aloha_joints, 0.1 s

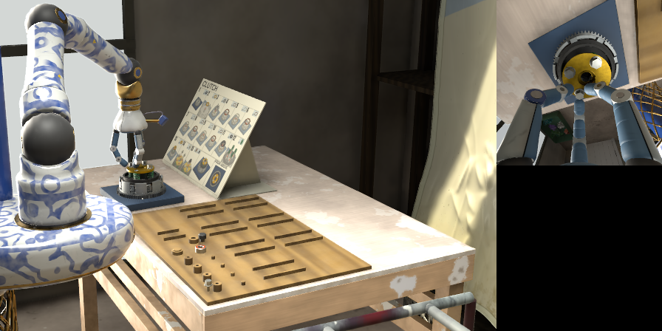R joints -95 48 -41 89 35 57 169, 255 482 106, 0 0 -100, -58 -82 0, 22, tips 0 -19 146, 16 9 146, -16 10 146. Torso joints 531. Base. Camera 144 -1590 708, 20 94 -29, 98 -21 1
[-1.658, 0.831, -0.717, 1.548, 0.611, 0.998, 2.951, 0.15, 0.000, -0.019, 0.146, 0.016, 0.009, 0.146, -0.016, 0.010, 0.146, 0.531, 0.000, 0.000, 0.000]

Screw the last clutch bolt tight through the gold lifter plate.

[-1.678, 0.828, -0.747, 1.549, 0.625, 1.016, 2.941, 0.15, 0.000, -0.019, 0.146, 0.016, 0.009, 0.146, -0.017, 0.010, 0.147, 0.531, 0.000, 0.000, 0.000]
